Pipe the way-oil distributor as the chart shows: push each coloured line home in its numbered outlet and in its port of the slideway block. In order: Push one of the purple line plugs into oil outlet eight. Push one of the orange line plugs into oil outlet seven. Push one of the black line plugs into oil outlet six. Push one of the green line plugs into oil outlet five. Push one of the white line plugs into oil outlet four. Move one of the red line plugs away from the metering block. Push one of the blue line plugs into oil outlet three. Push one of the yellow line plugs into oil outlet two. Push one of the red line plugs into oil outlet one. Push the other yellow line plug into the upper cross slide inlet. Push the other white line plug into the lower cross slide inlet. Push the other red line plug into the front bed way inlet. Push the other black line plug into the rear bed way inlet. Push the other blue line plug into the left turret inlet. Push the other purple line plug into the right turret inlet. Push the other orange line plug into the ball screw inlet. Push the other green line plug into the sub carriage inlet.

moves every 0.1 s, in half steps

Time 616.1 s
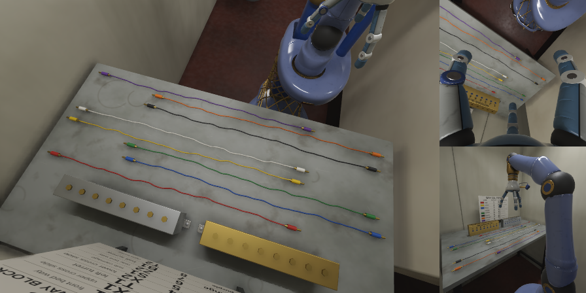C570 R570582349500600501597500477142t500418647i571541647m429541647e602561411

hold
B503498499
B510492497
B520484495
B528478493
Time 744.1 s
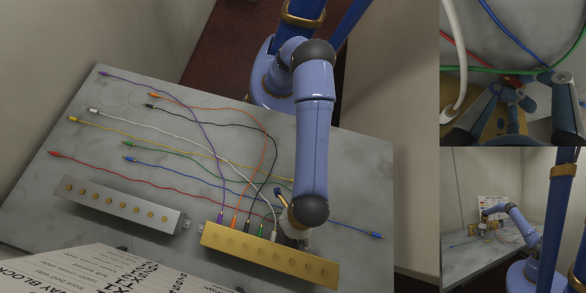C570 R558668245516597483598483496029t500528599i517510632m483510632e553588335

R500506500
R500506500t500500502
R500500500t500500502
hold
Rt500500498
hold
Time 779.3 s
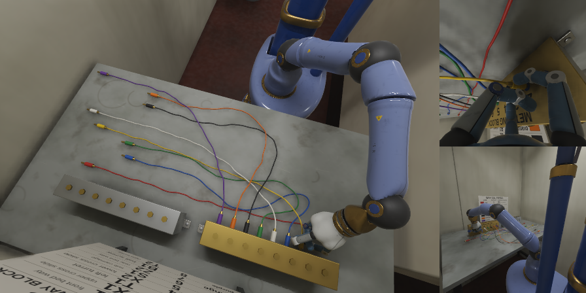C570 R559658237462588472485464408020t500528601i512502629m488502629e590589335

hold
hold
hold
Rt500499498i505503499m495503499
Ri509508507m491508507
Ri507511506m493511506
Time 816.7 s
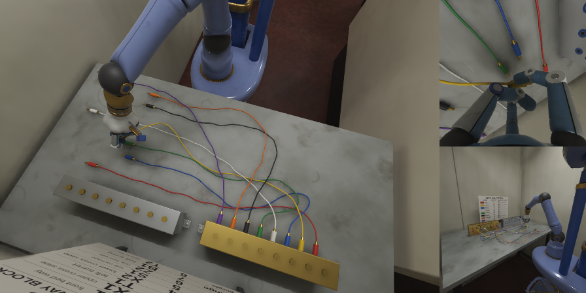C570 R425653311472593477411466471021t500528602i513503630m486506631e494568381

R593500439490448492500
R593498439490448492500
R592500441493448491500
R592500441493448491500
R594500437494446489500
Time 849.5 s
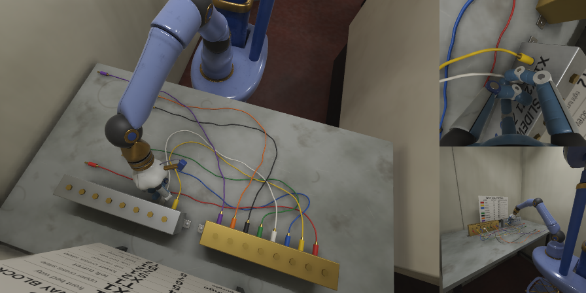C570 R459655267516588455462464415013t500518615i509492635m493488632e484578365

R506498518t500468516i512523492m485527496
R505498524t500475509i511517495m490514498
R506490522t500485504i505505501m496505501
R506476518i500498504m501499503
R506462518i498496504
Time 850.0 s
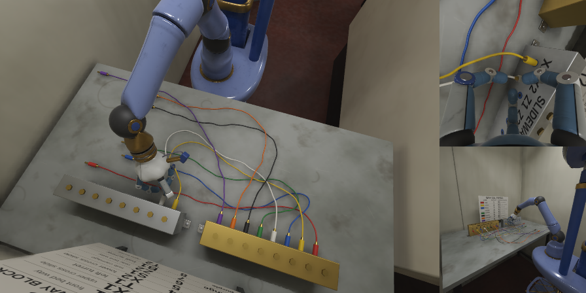C570 R461652272516588454462463415027t500481633i519513631m481511631e486574371

R497452523500502500500m502499501
R465454531501518503500
R430464538503538503500
R405484536505550504500
R390506530505554504500
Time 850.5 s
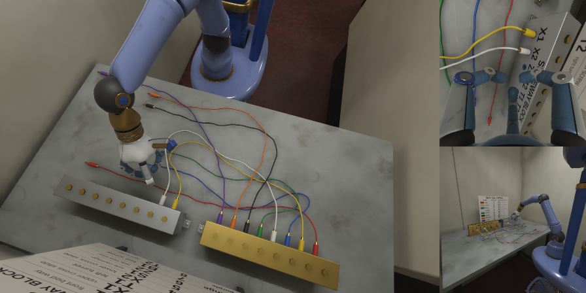C570 R448642280503588453444463426024t500480633i518510632m483510632e487570378

R383518527504558506500
R383520525506558507500e498518469
R383522525507556505500e494528456
R382524522507556505500
R389528523507556505500
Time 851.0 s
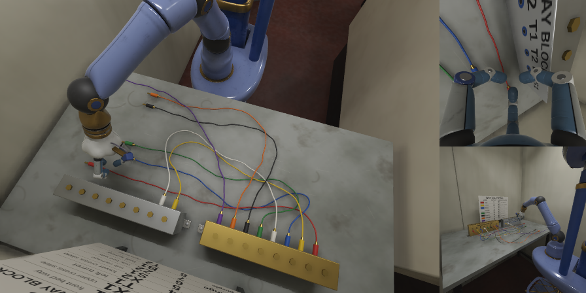C570 R418647287479590462417464458024t500480633i518510632m483510632e485576369

R396534521507554505500
R413540516505546504500
R436544512504536502500
R458540508504524502500
R471534501504516502500
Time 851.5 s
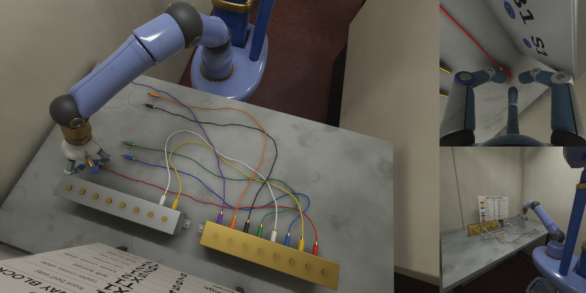C570 R395657293465591478407463494023t500480633i517510632m483510632e478587358

R486520498
Ri501500501
R500500500500500500500i501500501
hold
Rt500506503
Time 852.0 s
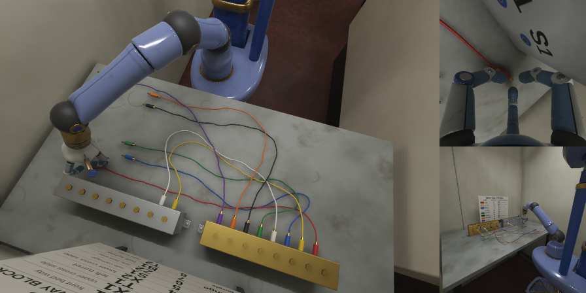C570 R392660293464591481407463498024t500480633i517510633m483510632e477589356

Rt500512505
Rt500518497
Rt500523486
Rt500522485
Rt500520483
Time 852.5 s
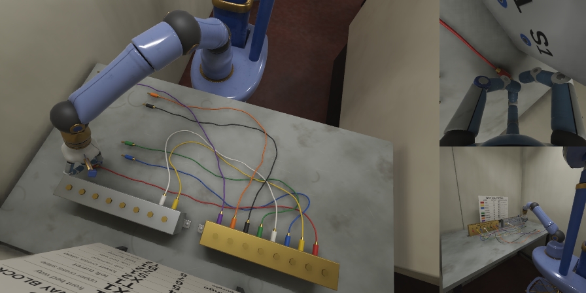C570 R392660293464591481407463498017t500509623i517510633m483510632e477589356

Rt500518482
Rt500516481
Rt500511486
hold
hold
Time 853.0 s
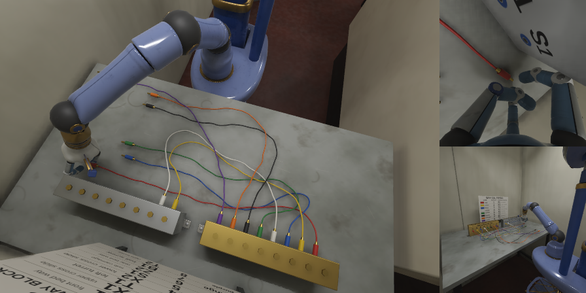C570 R392660293464591481407463498029t500528602i517510633m483510632e477589356

R502502501t500500498
R506504500500504500500
R510506502500506500500
R510508502502504501500t500500501
R508508501502504501500
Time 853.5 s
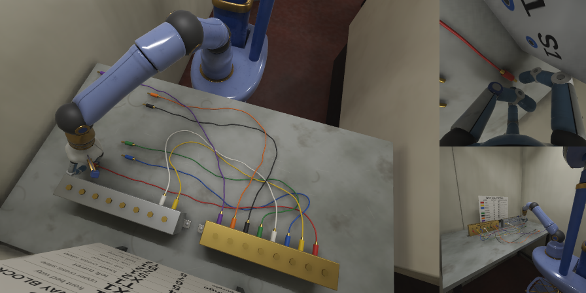C570 R394661294463591482407463501029t500528601i517510633m483510632e479589356

R508508501502506501500
R508508501502506501500t500500498
R508508501500506500500
R508508501
R508508501500504500500
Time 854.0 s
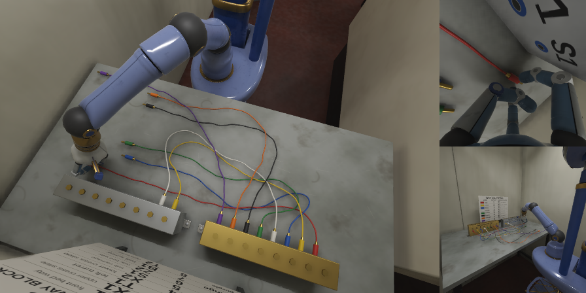C570 R396664294462591484407463505029t500528599i517510633m483510632e481590355

R506508500503506499500
R504510502t500500501
R502512501
R502510501t500500502
R502510501t500500502
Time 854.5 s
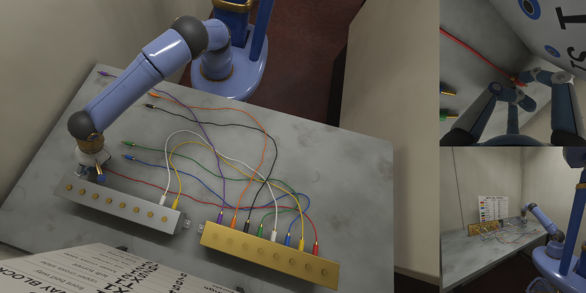C570 R397667294462592486407463507029t500528601i517510633m483510632e482591353

R502508501
R500506500t500500498
R500506500
R500506500
R500506500
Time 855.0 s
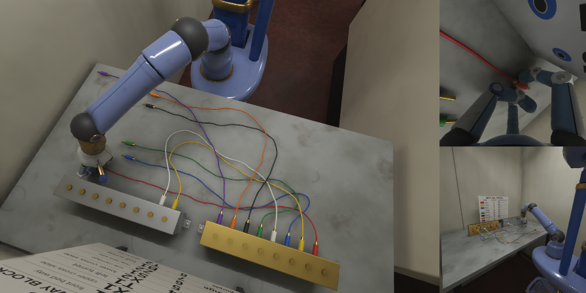C570 R397669294462592487407463507029t500528599i517510633m483510632e482591353

R500506500
R500508500t500500501
R500500500
Rt500500502
Rt500500502
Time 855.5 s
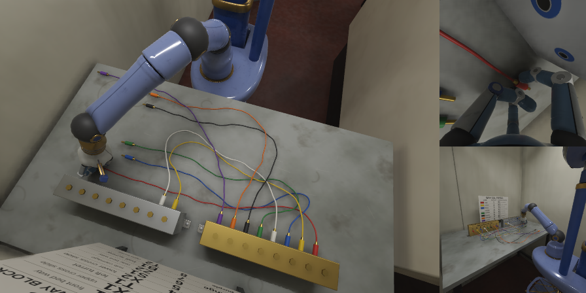C570 R397669294462592487407463507029t500528601i517510633m484511632e482591353

hold
Rt500500498
hold
hold
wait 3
Rt500500501i495497502m505496502
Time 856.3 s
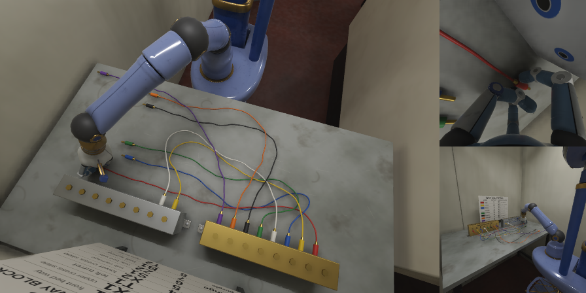C570 R397669294462592487407463507029t500528599i517510633m484510632e482591353

Rt500500502i493496500
Ri491495494
Ri490494493m508495497
Rt500500498i490495492m509493492
Ri489497492
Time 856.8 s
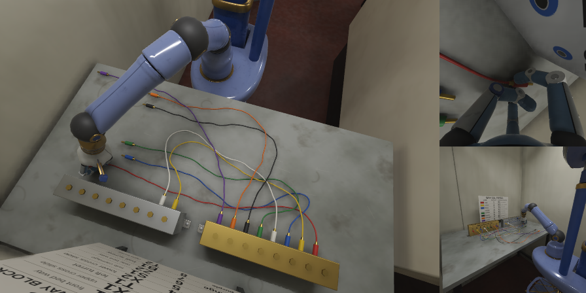C570 R397669294462592487407463507021t500528600i513503631m487507632e482591353

Ri488500493
Rm508496495
Ri489503494m507497496
Rt500500501
hold
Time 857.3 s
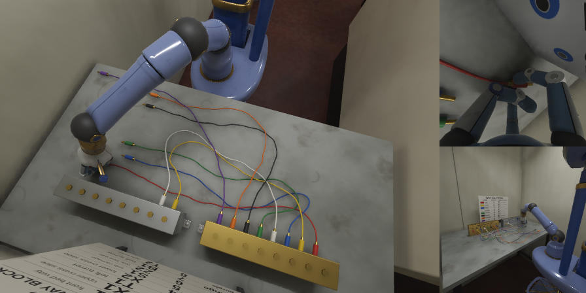C570 R397669294462592486407463507021t500528600i512503631m487506631e482591353

Rt500500502i489502494
R500498500
R500482500
R500464500498494499500
R506448500496480498500
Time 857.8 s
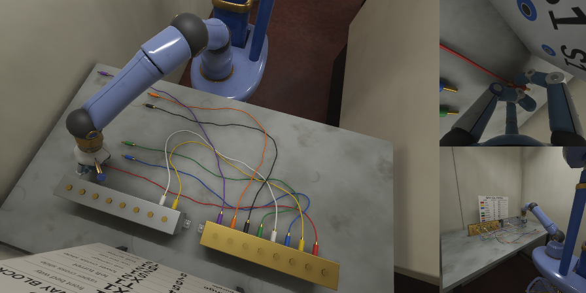C570 R397664294463592484407463504021t500528601i511505631m486504632e482590354

R518442499496466498500
R544448494494454498500
R567460489493446495500
R584476485494442493500
R589492483496444494500
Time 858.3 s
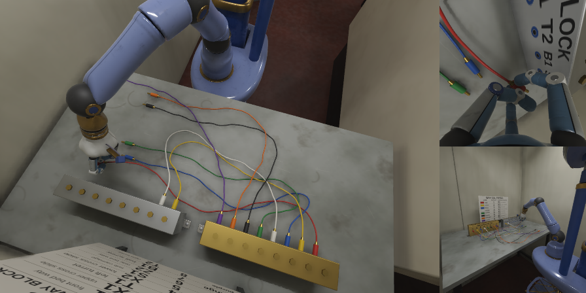C570 R414653291478591465414465463021t500528601i510506631m485504632e483577368

R592498482496442494500
R591498484497442492500
R591500484498442490500
R590502482498444490500
R586500482499446491500
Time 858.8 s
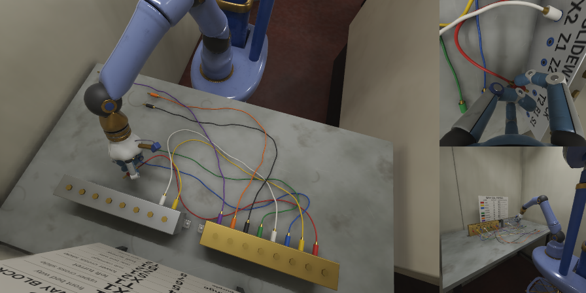C570 R437653286502591458439468428021t500528601i510506631m485504632e482572375

R582502480501448492500
R569508475500460494500
R552514470500474496500
R528518469500486496500
R506518470
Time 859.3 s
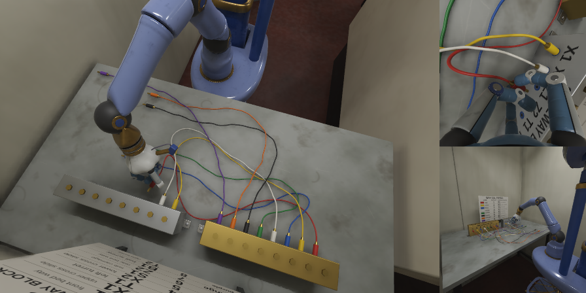C570 R453656279519590462463470412021t500528601i510506631m485504632e481576371

R499512482
R500504494
R500500500
hold
hold
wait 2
